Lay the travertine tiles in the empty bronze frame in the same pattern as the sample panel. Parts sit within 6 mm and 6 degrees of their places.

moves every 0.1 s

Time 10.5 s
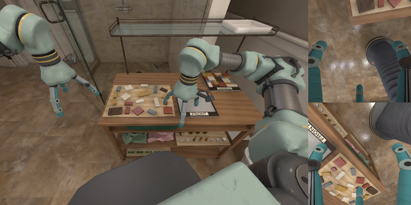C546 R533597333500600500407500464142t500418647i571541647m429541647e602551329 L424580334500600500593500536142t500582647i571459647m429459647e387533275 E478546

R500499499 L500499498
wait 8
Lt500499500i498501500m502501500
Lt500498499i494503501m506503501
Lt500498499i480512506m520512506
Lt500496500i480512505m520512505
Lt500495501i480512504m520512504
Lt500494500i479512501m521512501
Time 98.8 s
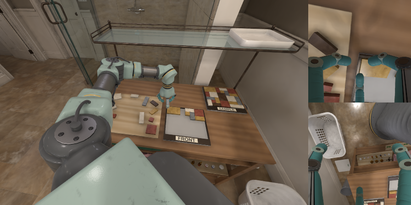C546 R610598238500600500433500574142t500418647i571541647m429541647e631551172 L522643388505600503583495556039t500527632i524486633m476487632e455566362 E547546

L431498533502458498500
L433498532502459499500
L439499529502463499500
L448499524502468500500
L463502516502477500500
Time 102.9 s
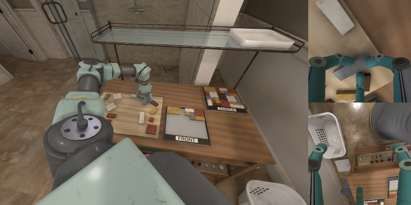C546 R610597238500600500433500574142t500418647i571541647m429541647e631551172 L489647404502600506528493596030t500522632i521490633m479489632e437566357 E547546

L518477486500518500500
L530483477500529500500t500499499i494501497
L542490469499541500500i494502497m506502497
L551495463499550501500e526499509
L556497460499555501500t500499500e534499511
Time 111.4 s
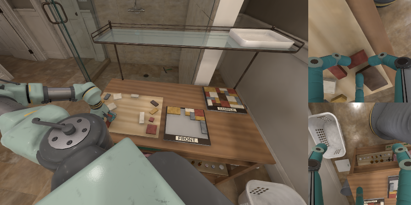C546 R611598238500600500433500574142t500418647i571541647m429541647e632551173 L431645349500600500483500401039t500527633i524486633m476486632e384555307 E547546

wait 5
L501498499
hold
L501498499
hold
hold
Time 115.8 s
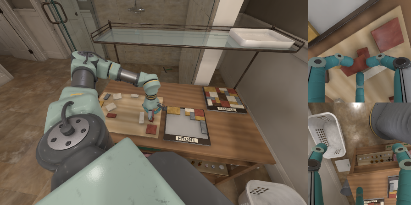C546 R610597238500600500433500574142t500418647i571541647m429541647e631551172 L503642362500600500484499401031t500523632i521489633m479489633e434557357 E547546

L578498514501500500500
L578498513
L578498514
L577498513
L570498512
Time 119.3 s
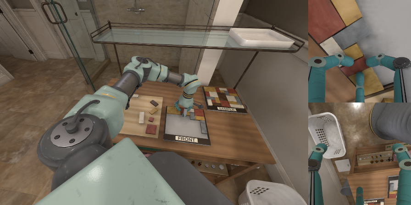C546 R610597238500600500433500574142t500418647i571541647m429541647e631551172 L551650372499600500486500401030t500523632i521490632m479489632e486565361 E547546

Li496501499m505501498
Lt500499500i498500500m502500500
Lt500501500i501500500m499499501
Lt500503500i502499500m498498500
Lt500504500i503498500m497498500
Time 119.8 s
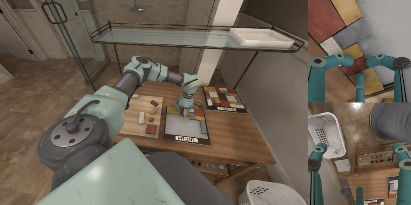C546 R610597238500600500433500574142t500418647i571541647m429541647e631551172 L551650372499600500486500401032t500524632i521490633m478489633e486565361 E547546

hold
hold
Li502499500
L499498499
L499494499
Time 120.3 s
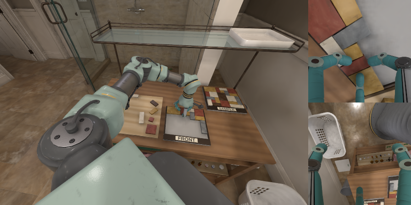C546 R610597238500600500433500574142t500418647i571541647m429541647e631551172 L551650372499600500486500401038t500527632i524488632m476487633e486565361 E547546

L499489499
L499484500
L499484500i500499500m500499500
L499488500
Lt500501501
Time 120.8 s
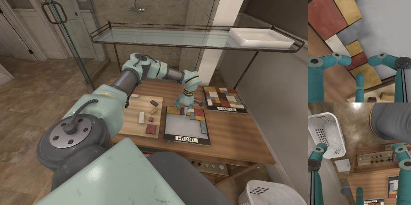C546 R610597238500600500433500574142t500418647i571541647m429541647e631551172 L551645372499600500486500401039t500527632i524487632m476487633e485562362 E547546

hold
hold
Lt500504501i498500501m502501501
Lt500507503
Lt500507503i498501501
Lt500507503i498501501m502501501
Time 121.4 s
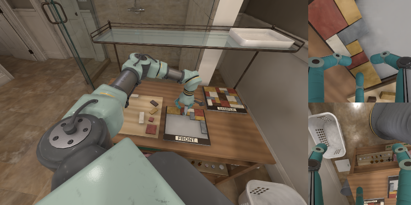C546 R610597238500600500433500574142t500418647i571541647m429541647e631551172 L551645372499600500486500401041t500534635i523487633m478487634e485562362 E547546

Lt500507503i498501501m502501501
Lt500507502i498501501
Lt500508502i498501501m502501501
Lt500508502i498501501m502501501
L499498499t500508502i498501501
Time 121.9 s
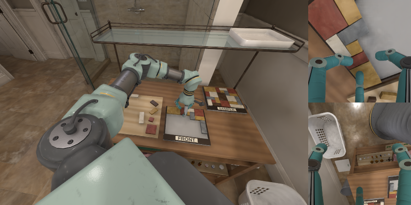C546 R610597238500600500433500574142t500418647i571541647m429541647e631551172 L551645372499600500486500401045t500545639i520488635m480489635e485562362 E547546

Lt500508502i498501501m502501501
Lt500507502i498501501m502501501
Lt500506502
Lt500505502i498501501m502501501
L498497499t500504501i498501501m502501501
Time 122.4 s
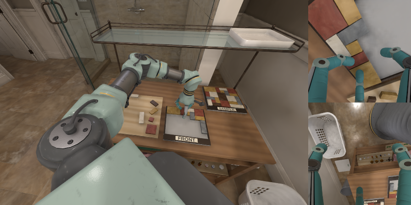C546 R610597238500600500433500574142t500418647i571541647m429541647e631551172 L551645372499600500486500401048t500557643i517490637m483490637e485562362 E547546

L492491500500496500500t500504501i498501501m502501501
L482484500500491500500i498501501m502501501
L464484502501481500500t500503502i498501501m502501501
L446489503501472500500i498501501m502501501
L429496504500464500500t500502502i498501501m502501501
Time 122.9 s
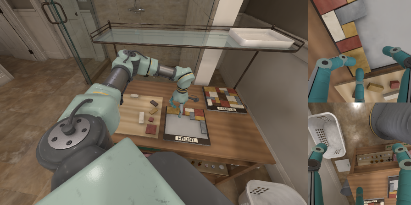C546 R610597238500600500433500574142t500418647i571541647m429541647e631551172 L538640373499600500510501400048t500561645i515491638m485492638e475559363 E547546

L420499505500459499500t500503501i498501500m502501500
L415499505500456500500t500503501i498501500m502501500
L415499505500455500500t500503501i498501501m502501501
L415499505500455500500t500501500i498501500m502501500
L415499505500455500500t500501500i498501500m502501500
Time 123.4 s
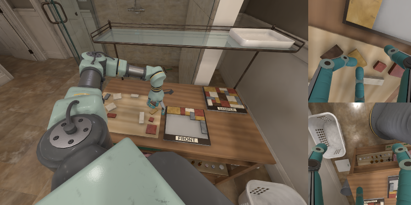C546 R610597238500600500433500574142t500418647i571541647m429541647e631551172 L503640375500600500568500426046t500565646i512493639m488493639e441559359 E547546

L415499504500455500500t500502500i498501500m502501500
L415498504500455500500t500501500i498501500m502501500
L415499504500456500500t500501500i498501500m502501500
L415498505500456500500t500501500i498501500m502501500
L415499505500456500500i498502500
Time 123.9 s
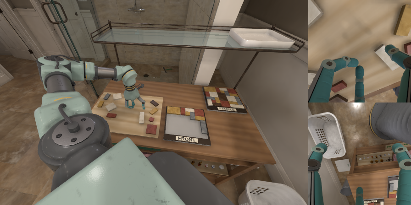C546 R610597238500600500433500574142t500418647i571541647m429541647e631551172 L467640378500600500599500484043t500567646i510494639m491494639e413556345 E547546

L415498505500455500500m501501501
L415499504500455501500t500501501i499501501e462493462
L417498504500456501500i500500501m500500501e468495464
L425499504500460501500t500502500i501499501m499500501e474498469
L436499503500466500500t500503500i501499502e482498477
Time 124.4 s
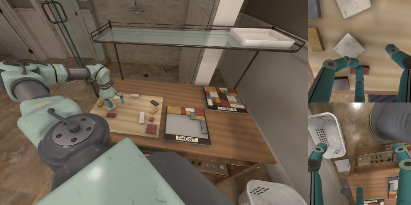C546 R610597238500600500433500574142t500418647i571541647m429541647e632551173 L432640381500600500589500546044t500569647i509495640m491495640e397553328 E547546

L454503502500476500500t500503500m499499502e489500486
L471507501500485500500t500503500
L487507500t500502500i501499502
Li502499502m499499502
Lt500501500
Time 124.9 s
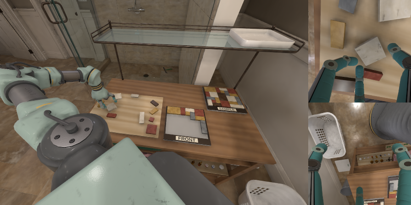C546 R610597238500600500433500574142t500418647i571541647m429541647e632551173 L422643382500600500579500561050t500573647i512493644m489493644e394553324 E547546

Li502499502m498499502
hold
Lm498499502
Li502499502
Lm498499502
L501498498
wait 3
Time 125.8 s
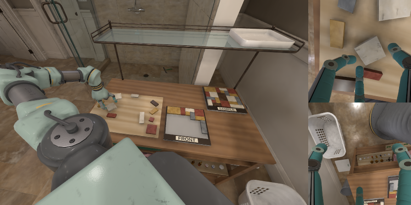C546 R610597238500600500433500574142t500418647i571541647m429541647e632551173 L422643382500600500579500561055t500573647i515492647m485491647e394553324 E547546

L500503499
L500507499
L500510499
L500511500
L500510499
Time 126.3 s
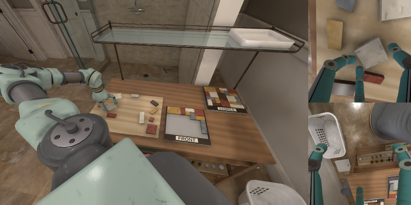C546 R610597238500600500433500574142t500418647i571541647m429541647e632551173 L422647382500600500579500561055t500573647i515492647m485491647e395554326 E547546

L501508499
hold
hold
hold
Lt500494501i498501500m502501500
hold
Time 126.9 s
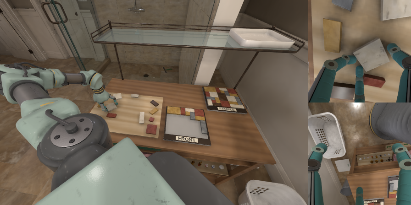C546 R610597238500600500433500574142t500418647i571541647m429541647e632551173 L423649382500600500579500561052t500570647i514492647m486492647e396554327 E547546

Lt500494500i498501500m502501500
Lt500496500i498501500m503502500
Lt500496500i497502500
Lt500495500m503502499
Lt500494500i497502500m504503499
Lt500494500i496503499
Lt500493500
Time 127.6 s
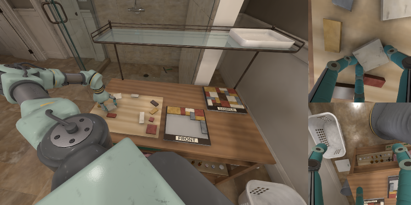C546 R610597238500600500433500574142t500418647i571541647m429541647e632551173 L423649382500600500579500561044t500564647i511493648m490493647e396554327 E547546

Lt500491500i498503498
Lt500490501i499503499m501503499
Lt500490501
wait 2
L499497499
L499495499
L499491499
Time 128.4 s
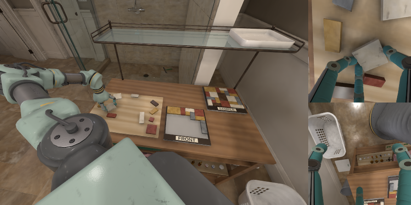C546 R610597238500600500433500574142t500418647i571541647m429541647e632551173 L422648382500600500579500561043t500562647i511492648m490491648e395554326 E547546

L502486499501499500500
L508480497
L518477493500497500500
L536480488500495500500e501500503
L553486483500492501500e507502511
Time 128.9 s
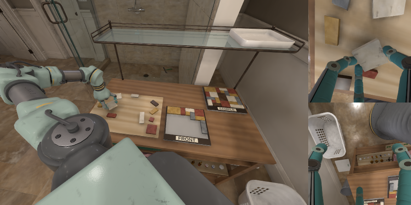C546 R610597238500600500433500574142t500418647i571541647m429541647e632551173 L428641380500600500577500564043t500562647i511491648m490491648e394553325 E547546

L569492479500490501500e515505520
L578496476500488500500e523506528
L583498474499487500500
L584499473499487500500
L584498473499487500500
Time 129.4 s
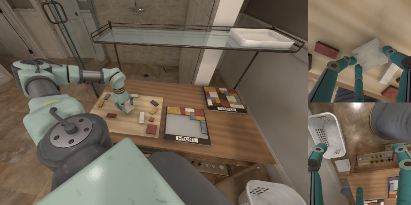C546 R610597238500600500433500574142t500418647i571541647m429541647e632551173 L460640370499600499565501576043t500562647i511491648m490491648e404555337 E547546

L583498473500487499500
L583498473500487499500
L583498473500487500500e566506543
L584498472499487500500e576505541
L584498473499486500500e580508535
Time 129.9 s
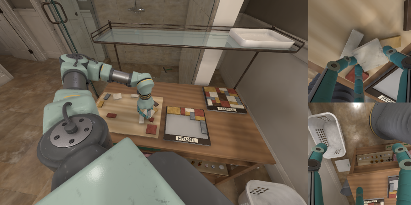C546 R610597238500600500433500574142t500418647i571541647m429541647e631551173 L495640359499600499550502586043t500562647i511491648m490491648e429558355 E547546

L584498473500486500500e584509529
L583499473500487499500
L583499474500487499500
L583498474499487499500
L583498473499487500500
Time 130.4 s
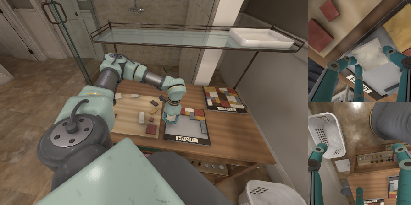C546 R610597238500600500433500574142t500418647i571541647m429541647e631551172 L531640347499600498532502595043t500562647i511491648m490491648e465563363 E547546

L582498474500487500500
L574498476500489500500
L563499480500490499500
L544503485500493499500
L527506491
